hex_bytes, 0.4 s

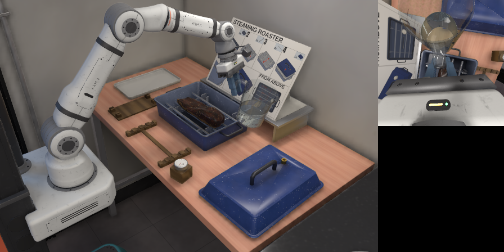R 165 707 1233, 26 95 -20, -60 -1 -80, 22. Base. Camera 1781, -1 57 82, 100 2 0

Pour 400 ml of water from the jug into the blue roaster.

4018556807D480189EFFF800800800
